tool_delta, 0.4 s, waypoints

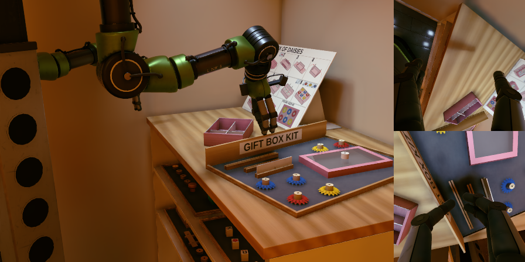R 178 314 1090, 20 98 -5, 24 -10 -97, 14, tips 0 -16 145, 12 15 146, -12 15 146. L -172 304 1514, 33 93 17, 74 -37 56, 126, tips 0 75 146, 12 -74 147, -12 -74 147. Base. Camera 413, -1 28 96, 100 3 0

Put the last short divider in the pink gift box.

R501586534506503468501t500500500i500500500m500501500 L500500500500500500499t500500499i500500500m500500500 B500500500
